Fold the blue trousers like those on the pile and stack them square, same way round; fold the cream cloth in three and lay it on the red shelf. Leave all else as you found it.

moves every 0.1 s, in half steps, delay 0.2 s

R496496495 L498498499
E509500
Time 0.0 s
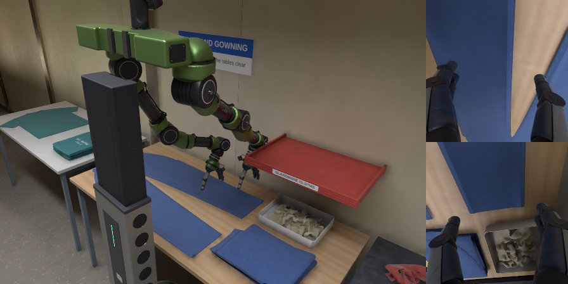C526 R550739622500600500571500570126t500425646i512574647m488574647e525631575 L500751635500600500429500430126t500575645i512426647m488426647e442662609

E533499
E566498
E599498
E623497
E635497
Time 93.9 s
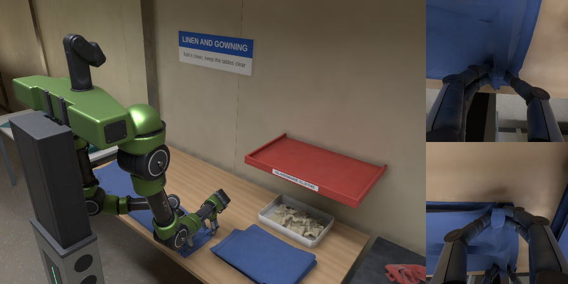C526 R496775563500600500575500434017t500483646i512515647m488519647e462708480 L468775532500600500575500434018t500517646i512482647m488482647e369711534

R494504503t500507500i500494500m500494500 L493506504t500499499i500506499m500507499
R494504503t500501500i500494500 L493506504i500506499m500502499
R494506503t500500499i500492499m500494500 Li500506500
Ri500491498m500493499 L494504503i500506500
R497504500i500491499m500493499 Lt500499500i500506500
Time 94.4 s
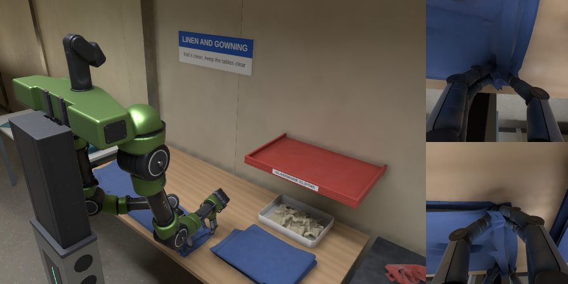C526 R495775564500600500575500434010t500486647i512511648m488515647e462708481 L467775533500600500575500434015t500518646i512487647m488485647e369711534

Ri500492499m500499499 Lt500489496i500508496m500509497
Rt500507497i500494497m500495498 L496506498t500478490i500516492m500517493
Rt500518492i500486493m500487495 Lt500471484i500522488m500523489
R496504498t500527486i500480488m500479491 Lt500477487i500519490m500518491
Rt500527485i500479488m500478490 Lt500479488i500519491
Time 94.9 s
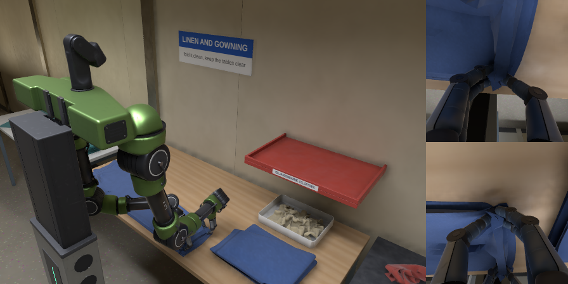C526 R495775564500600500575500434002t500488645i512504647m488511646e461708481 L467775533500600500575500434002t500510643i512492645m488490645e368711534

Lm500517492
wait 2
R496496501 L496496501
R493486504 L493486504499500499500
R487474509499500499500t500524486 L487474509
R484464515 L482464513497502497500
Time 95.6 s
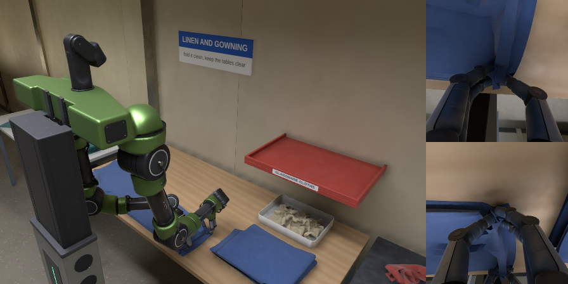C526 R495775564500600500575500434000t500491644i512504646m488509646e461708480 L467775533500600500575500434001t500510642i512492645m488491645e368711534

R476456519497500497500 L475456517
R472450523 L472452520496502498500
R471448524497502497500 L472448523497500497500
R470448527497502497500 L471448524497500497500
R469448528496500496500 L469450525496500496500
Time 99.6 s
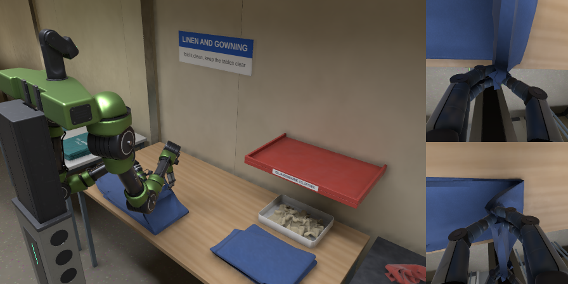C526 R437742616510599491574486434000t500491643i512504647m488509646e421703528 L409741585510599490574486434001t500510642i512492645m488491644e318710560

B500528501
B499516500
hold
hold
hold
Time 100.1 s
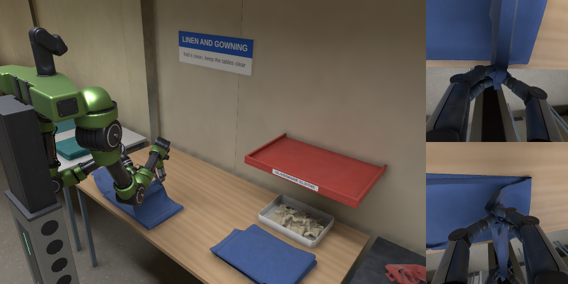C526 R427742625510599491574486434000t500491643i512504647m488509646e412704537 L399742594510599490574486434001t500510642i512492645m488491644e308710568

hold
hold
hold
hold
hold
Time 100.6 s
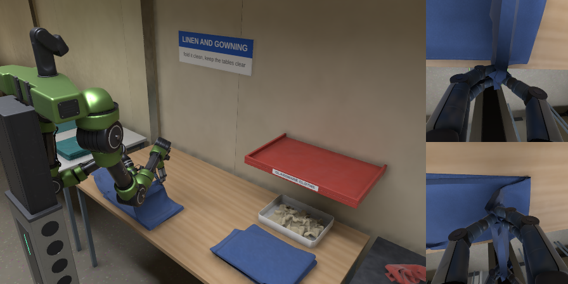C526 R427742624510599491574486434000t500491643i512504647m488509646e412703537 L399741593510599490574486434001t500510642i512492645m488491644e309710568

hold
hold
hold
hold
hold
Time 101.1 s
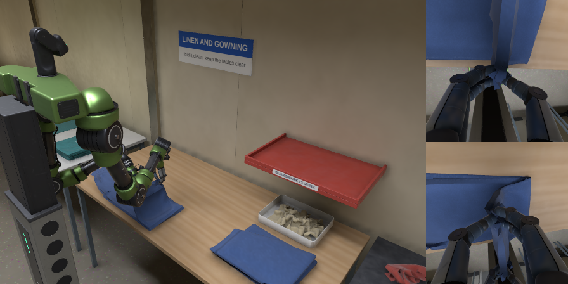C526 R427742624510599491574487434000t500491643i512504647m488509646e412703537 L400741593510599491574486434001t500510642i512492645m488491644e308710568

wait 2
R496502501 L496504501
R490508507499500499500 L490508507499500499500
R482514513497500497500 L484514512497500497500
R478520517496500496500 L478520517496500496500
R475524523495500494500 L473526521495500494500
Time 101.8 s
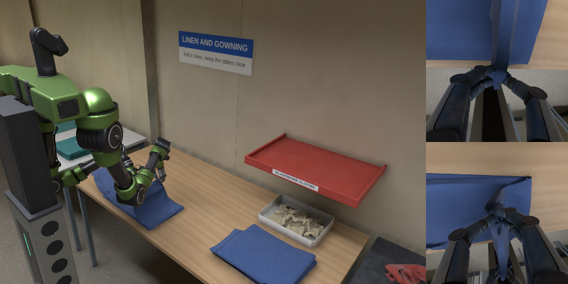C526 R427742625510599491574486434000t500491643i512504647m488509646e411703538 L399742594511599490574486434001t500510642i512492645m488491644e308710567

R472528526496500493500 L471530524495500494500
R470530527496500493500 L469532525495500494500
R469532525496500493500 L469532525496500493500
R469532525495500494500 L469534525496498493500
R469532525495500494500 L471534524495498494500
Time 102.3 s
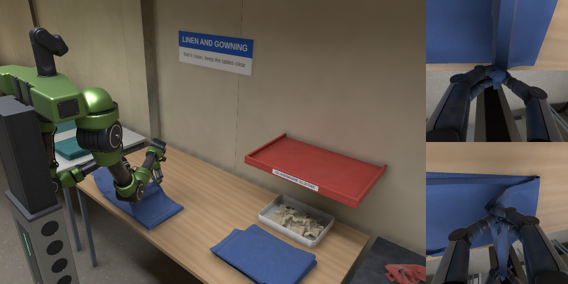C526 R421748630515598487573480435000t500492643i512504647m488509646e409701542 L393748599515598486573480435001t500510642i512492645m488491644e306710563

R469532525495500494500 L471534524495500494500
R469532525496500493500 L471534524495500494500
R471534524496500493500 L471534524495500494500
R471534524496500493500 L471536524496500496500
R472536523495500494500 L471536524496500496500
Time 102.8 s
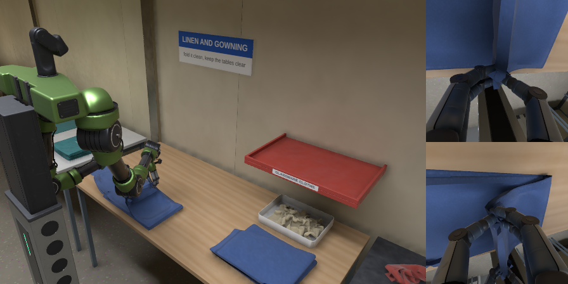C526 R415755636519597482572474436000t500492643i512504647m488509646e407698549 L387755605520596482572474436001t500510642i512492645m488492644e308709560

R471534524496500496500 L472536523496500496500
R472536523496500496500m500480489 L472536523495500494500
R472534523497500494500 L472536523496500493500
R475534520497500494500 L473534521497500494500
R478530517497500494500 L475532517496500496500
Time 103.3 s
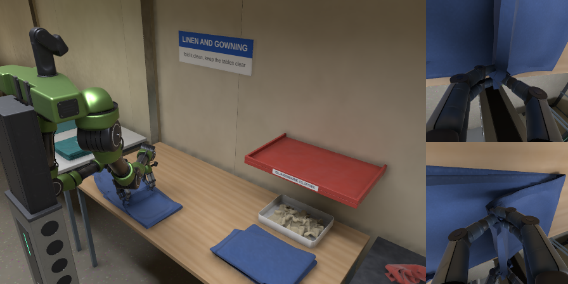C526 R409763641523595479571468437000t500492643i512504647m488509646e404692557 L382763610524595479571468437001t500510642i512492645m488492644e311710559

R481524515497500497500 L481526512
R485518511497500497500 L485520508497500497500
R491510505 L491510505
L496504501
R499500499
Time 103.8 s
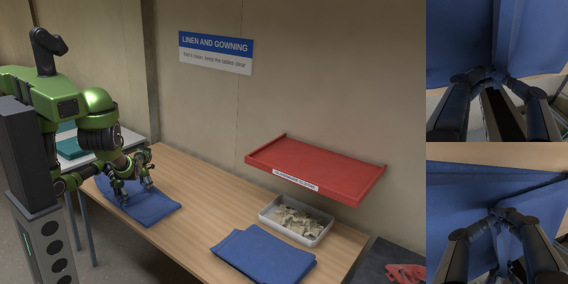C526 R405769645527593476570464438000t500492643i512505647m488509646e402687564 L377769614527593476570464438001t500510642i512492645m488492644e313710560

hold
hold
R500498497
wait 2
R500498497501500501500t500518490i500484490m500484491 L500498497501500501500t500483492i500514493m500512495
R500498497503500503500t500498499i500504498m500502498 L500498497503500503500t500502499i500496499m500495500
R500498500504500504500t500475503i500522501m500524501 L500498497504500504500t500524503i500475502m500475503
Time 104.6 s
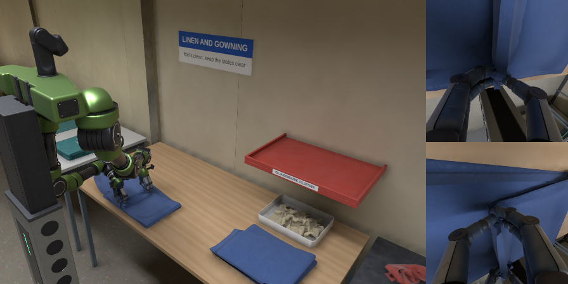C526 R405770645527593476570464438000t500492643i512505647m488510646e402687564 L377770614527593476570464438001t500510642i512492645m488492644e313710561

R500498500505500506500t500468503i500529501m500526501 L499498499505500506500t500532503i500474502m500469502
R499498499507500507500t500469502i500528501m500528500 L499498499507500507500t500529502i500472501m500473501
R499498496508500509500t500484500i500520499m500515499 L499498499508500509500t500514500i500484499m500486499
R500496497508500509500t500494500 L499498499508500509500m500494500
R500496497508500509500m500502500 L499498499508500509500i500497500
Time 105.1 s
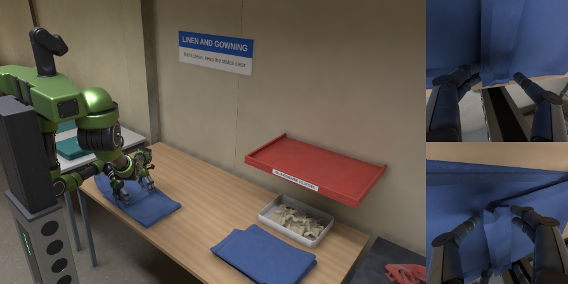C526 R404770645523595480571470437062t500458645i512536647m488539647e403689562 L377769614523595480572470437063t500541645i512462647m488461647e312710560

R499498499508500509500i500502500 L501498499508500509500
R499498499508500509500 L499498499508500509500
R500498500508500509500 L499498499508500509500m500501500
R500498497508500509500 L499498499508500509500
R500498497508500509500 L500498500508500509500
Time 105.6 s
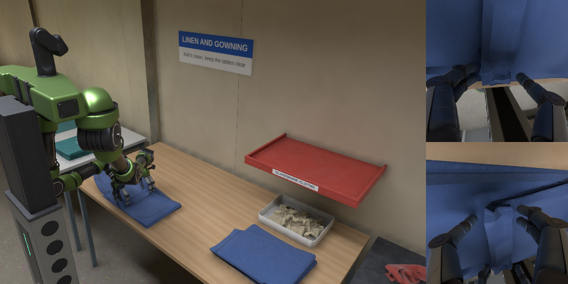C526 R404769646516598485573478435067t500457646i512541646m488541646e404692558 L376769614516598485573478435066t500542645i512458647m488458647e311710559

R499496499509500510500 L500498500509500510500
R499498499509500510500 L500496497508500509500
R499498499508500509500 L499496499508500509500
R499498499508500509500 L499498499508500509500
R501498499507500507500 L499498499507500507500
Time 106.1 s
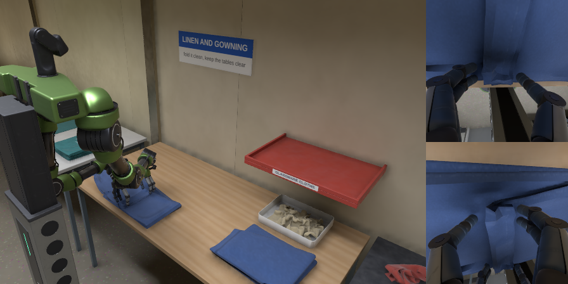C526 R404769646510599491574487434067t500457646i512541647m488541646e405694554 L376769615510599491574487434066t500542645i512458647m488459647e310709559

R500498497505500506500 L500498497505502506500
R500498497504500504500 L500498497504502504500
L501498499503500503500
R499498499
hold
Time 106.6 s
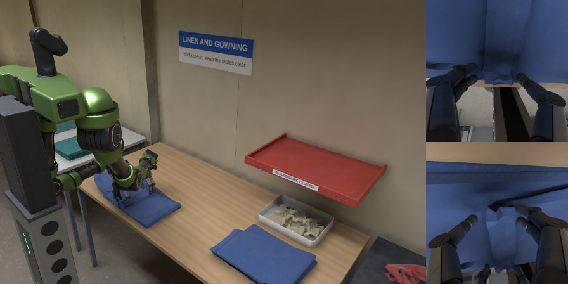C526 R404769646506600495574492434067t500457646i512541647m488541646e406696552 L376769615505600495574493434066t500542645i512458647m488459647e309709560

hold
R502498496503500503500 L500500497503500503500
R503500494504500504500 L502500496504500504500
R505500493507500507500 L504502496507500507500
R505500490511500509500 L507502496510500508500
R505502490511500512500 L507502496511500512500
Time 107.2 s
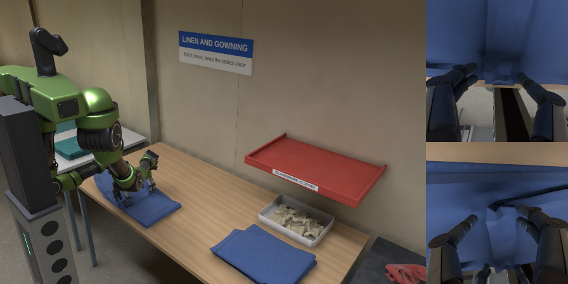C526 R404769646503600497575495434067t500457646i512541647m488541646e407696551 L376769615503600497575496434066t500542645i512458647m488459647e309709560

R505502490512500513500 L507502496512500513500
R505500493513498515500 L504502496513500515500
R502502493513500515500 L503500497513500515500
R500500497513500515500 L501500499513500515500
R494500500513500515500 L499498501513500515500
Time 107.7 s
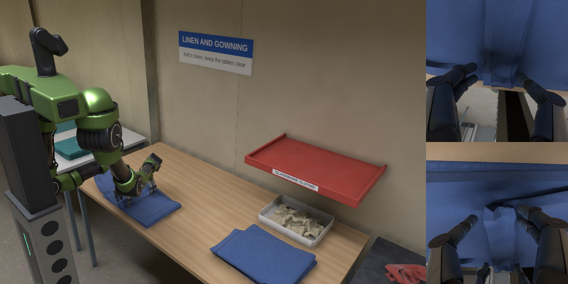C526 R405770645494600506575508434067t500457646i512541647m488541646e408699546 L377770615493600505575509434066t500542645i512458647m488459647e307710562

R488498505512500513500 L490498507512500513500
R482494513511500512500 L482496513511500512500
R478494517509500510500 L476494519508500509500
R475494520508500509500 L475494520508500509500
R475494520507500507500 L475494520
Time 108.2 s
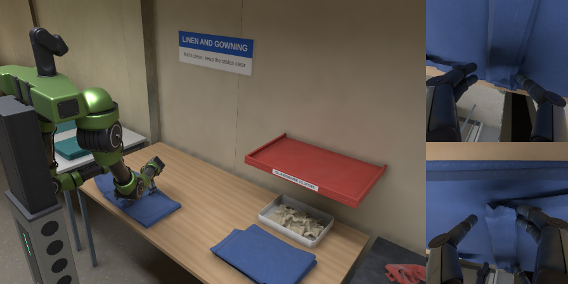C526 R402769647485598514573521435067t500457646i512541647m488541646e409700544 L375770617484598513573521435066t500542645i512458647m488459647e307710563

R475492520505500506500 L475492520505502506500
R476492519504500504500 L475492520504500504500
R475490520 L475490520504500504500
R475488520503500503500 L476490519
R474490519503500503500 L475490520503500503500
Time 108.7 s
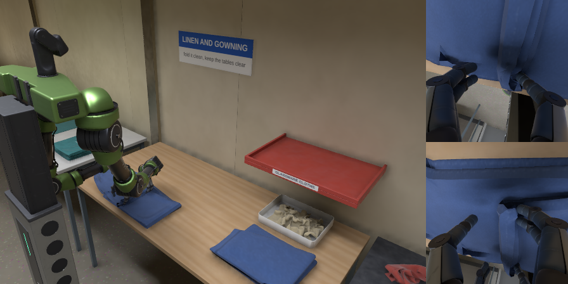C526 R397768651481597517572526436067t500457646i512541647m488541646e408699547 L370768622481597517572526436066t500542645i512458647m488459647e307710562

R475492520 L475494520
R475496520 L475496520
R473498521503500500500 L474498519501500501500
R472500520 L473500521
R474502519 L473502521
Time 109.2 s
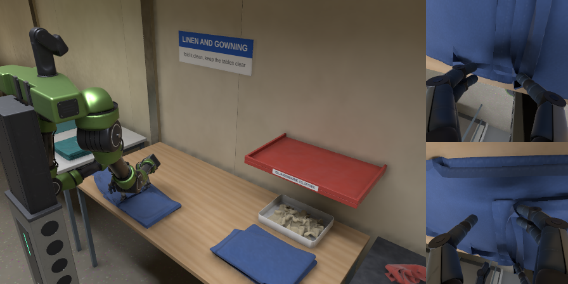C526 R391767656479596518572528436067t500457646i512541647m488541646e407696552 L365767626480596518572527436066t500542645i512458647m488459647e308710561

R475500520 L475502520
R475500520 L475502520
R475500520 L475502520
R475500520 L475502520
R475502520 L475502520
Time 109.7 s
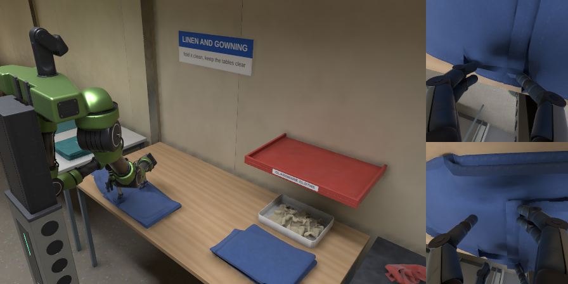C526 R386768661480596519572528437067t500457646i512541647m488541646e405692557 L359768631479596518572527436066t500542645i512458647m488459647e310710560

R475500520499500499500 L474500519500500500500
R475496520497500497500 L474496519499500499500
R479486516496500496500 L478488517497500494500
R482476513495500494500 L482478513495500491500
R487470506493500493500 L487470509493500493500
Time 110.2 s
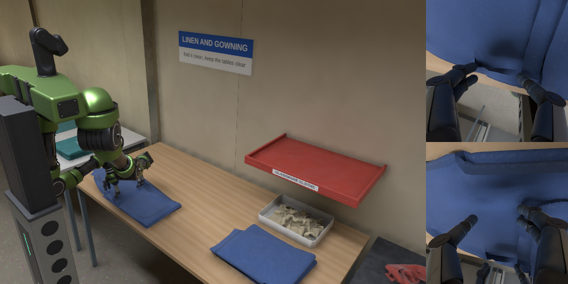C526 R381767666481597518572526436067t500457646i512541647m488541646e403687564 L354768636481597517572526436066t500542645i512458647m488459647e313710560

R490466507493500493500 L490468507495500494500
R493468504495500494500 L493468504496500496500
R494470503495500494500 L496470504496500496500
R497474500 L497476500496500496500
R497480500497500497500 L499480501
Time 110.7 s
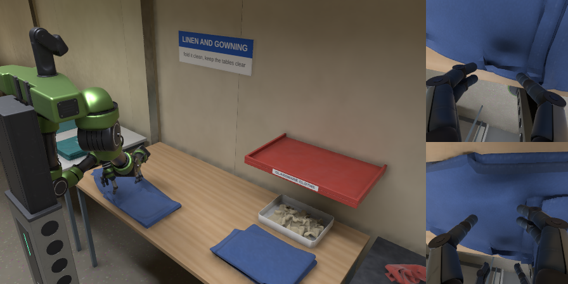C526 R379762667485598513573520435067t500457646i512541647m488541646e401685566 L352762637486598513573520435066t500542645i512458647m488459647e315710561

R499486499 L499488499
hold
hold
L500498497
hold
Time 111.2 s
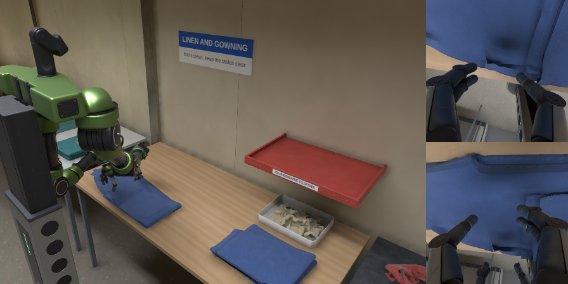C526 R379759668487598512574518435067t500457646i512541647m488541646e400685566 L352759638487598512574518435066t500542645i512458647m488459647e315710562

hold
R502498496 L502498496
R503498494 B500501500
R505498493 L505498493 B500503500
R506498492 L506500492 B500504500
R509500489 L509500489 B500505500
R512500486 L512500486 B500507500
R515498484 L515498484 B500508500
